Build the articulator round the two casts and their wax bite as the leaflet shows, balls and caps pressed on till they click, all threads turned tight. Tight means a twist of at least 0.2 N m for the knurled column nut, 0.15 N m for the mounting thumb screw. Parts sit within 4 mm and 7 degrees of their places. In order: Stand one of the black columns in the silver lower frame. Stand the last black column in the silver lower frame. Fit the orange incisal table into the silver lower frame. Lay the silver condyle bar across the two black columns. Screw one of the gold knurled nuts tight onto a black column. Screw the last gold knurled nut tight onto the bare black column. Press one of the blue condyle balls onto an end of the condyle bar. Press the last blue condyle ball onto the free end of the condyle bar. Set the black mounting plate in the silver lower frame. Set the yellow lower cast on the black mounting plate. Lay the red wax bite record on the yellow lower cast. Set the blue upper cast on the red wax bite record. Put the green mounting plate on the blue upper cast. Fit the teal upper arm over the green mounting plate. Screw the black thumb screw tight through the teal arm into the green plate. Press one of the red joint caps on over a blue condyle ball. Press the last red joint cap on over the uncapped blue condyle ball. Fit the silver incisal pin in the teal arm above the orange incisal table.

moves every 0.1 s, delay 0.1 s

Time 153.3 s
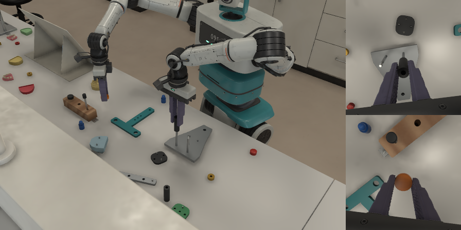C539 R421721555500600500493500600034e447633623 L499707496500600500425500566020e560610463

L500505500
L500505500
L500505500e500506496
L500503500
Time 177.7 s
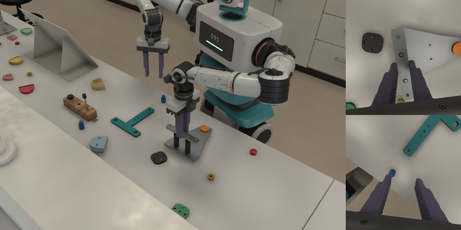C539 R475702570500600500402500518049e452627641 L505717491501600499565500576023e565634449

L500505500
L500500500
hold
hold
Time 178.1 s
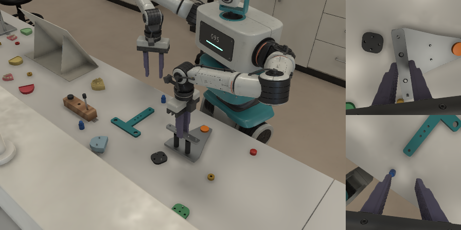C539 R475702570500600500402500518049e452627641 L505717491500600500564500577023e565635449

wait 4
L500499500
hold
hold
L500499501
L500500501501501501500
L500503500
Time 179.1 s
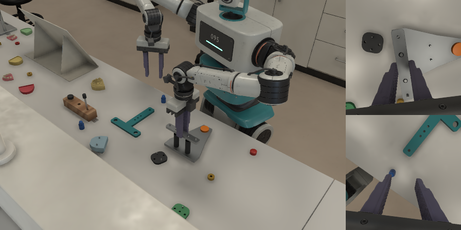C539 R475702570500600500402500518049e452627641 L504716491500600500564500577023e564635449

L500505500500500500500
L500506500
L500500500
hold
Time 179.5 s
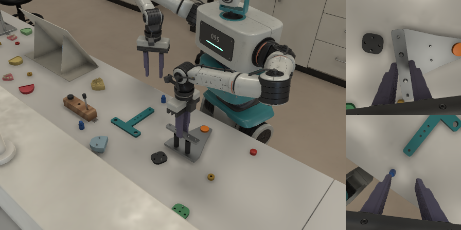C539 R475702570500600500402500518049e452627641 L504717491500600500564500576023e565635449

hold
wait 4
L501499500
hold
hold
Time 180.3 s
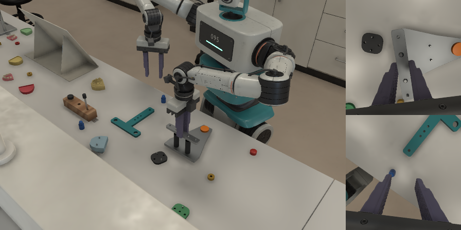C539 R475702570500600500402500518049e452627641 L505717491500600500564500576023e565635449

hold
L500501499
L500503499
L500505500
L500505500
L500504500
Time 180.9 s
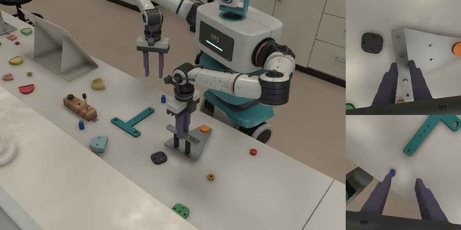C539 R475702570500600500402500518049e452627641 L505718491500600500564500576023e565636449

L500503500
L500502500
hold
hold
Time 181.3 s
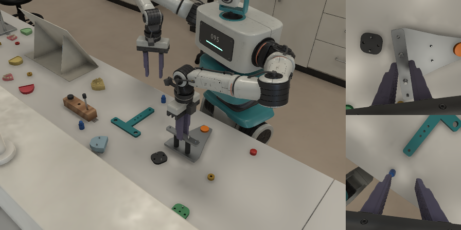C539 R475702570500600500402500518049e452627641 L505719491500600500564500576023e565636449

L500501500500500499514
hold
hold
hold
hold
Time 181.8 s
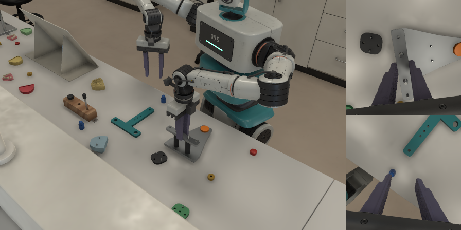C539 R475702570500600500402500518049e452627641 L505719491500600500564500576026e565636449

hold
L500496500
L501482499500499500500
L505469494500497500508
